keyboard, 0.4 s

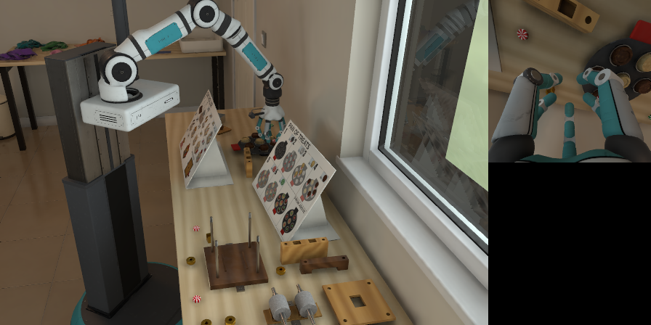R 114 808 1815, 0 100 1, 44 -1 90, 49, tips 0 -32 147, 31 -10 147, 19 26 147, -19 26 147, -31 -10 147. Base. Camera 1773, 0 46 89, 100 0 0

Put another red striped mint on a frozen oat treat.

> a15 f16 s80 e16
